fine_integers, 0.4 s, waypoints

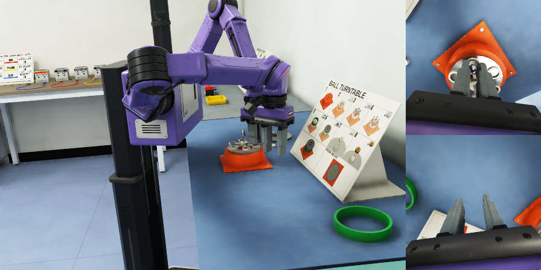R 441 -261 1011, 0 0 -100, -89 46 0, 34. L 353 5 950, 0 0 -100, -50 -87 0, 16. Base. Camera 533 -1302 1385, -26 92 -30, 97 25 -7
44064,-26105,101149,16251,-26865,-31,3416,35250,454,95004,-30331,8051,-11,1648,0,0,0

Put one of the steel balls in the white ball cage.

44078,-26079,101136,16250,-26863,-30,3416,35228,481,94286,-30412,8071,32,3148,9,0,1
